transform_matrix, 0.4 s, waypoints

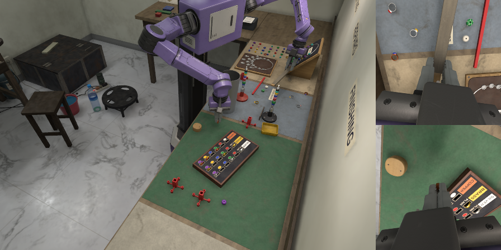R 444 -311 101, 0 0 -100, 57 82 0, 5. L 428 269 149, 5 -25 -97, -98 -19 0, 19. Base. Camera 1039 -968 930, -56 44 -70, 63 78 -1
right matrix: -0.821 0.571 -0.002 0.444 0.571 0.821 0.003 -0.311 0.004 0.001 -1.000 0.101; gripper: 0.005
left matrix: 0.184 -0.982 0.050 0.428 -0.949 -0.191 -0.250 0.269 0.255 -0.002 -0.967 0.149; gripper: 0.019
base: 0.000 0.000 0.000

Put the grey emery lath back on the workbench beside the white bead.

right matrix: -0.311 0.951 0.000 0.512 0.951 0.311 0.002 -0.319 0.002 0.001 -1.000 0.095; gripper: 0.000
left matrix: 0.258 -0.964 0.065 0.396 -0.931 -0.265 -0.252 0.276 0.260 0.005 -0.965 0.061; gripper: 0.000
